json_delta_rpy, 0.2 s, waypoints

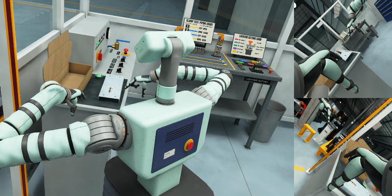R 415 -190 1075, 21 22 -95, 66 69 31, 61, tips 13 -11 103, 13 89 104, 5 37 62. L 399 129 1078, 20 -34 -92, -48 79 -39, 61, tips 13 11 103, 13 -89 104, 5 -37 62. Base. Camera -499 599 1676, 64 -62 -46, -63 -76 15

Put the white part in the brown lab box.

{"right": {"position": {"x": 0.3, "y": -0.9, "z": -0.3}, "rotation": {"roll": 0.1, "pitch": 0.0, "yaw": 0.0}, "thumb": {"thumb_x": -0.2, "thumb_y": 0.3, "thumb_z": 0.1}, "index": {"index_x": 0.4, "index_y": 0.1, "index_z": 0.4}, "middle": {"middle_x": 0.2, "middle_y": -0.5, "middle_z": 0.6}}, "left": {"position": {"x": 0.3, "y": -1.0, "z": 0.0}, "rotation": {"roll": 0.1, "pitch": 0.0, "yaw": 0.0}, "thumb": {"thumb_x": -0.1, "thumb_y": -0.2, "thumb_z": 0.1}, "index": {"index_x": 0.4, "index_y": 0.0, "index_z": 0.4}, "middle": {"middle_x": 0.2, "middle_y": 0.5, "middle_z": 0.6}}, "base": {"forward": 14.2, "left": -41.6, "turn_left": 2.8}}
